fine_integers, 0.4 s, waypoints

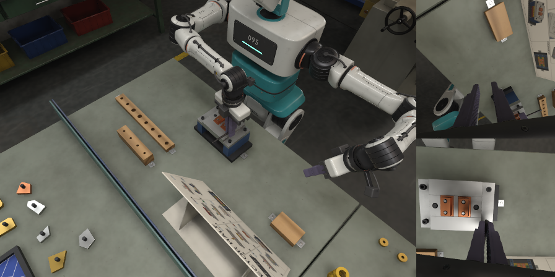R 386 142 145, -2 3 -100, 11 99 3, 6. L 340 449 208, 0 -42 -91, 94 -31 14, 26. Base. Camera 869 542 983, -39 -42 -82, -74 67 1
38649,14189,14487,-1680,-31169,-437,553,33954,44896,20766,22663,15878,-3514,2596,0,0,0

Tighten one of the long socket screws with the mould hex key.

38428,14247,14416,7974,-30380,-216,0,33928,44775,20814,22664,15876,-3513,2595,16,-1,-1
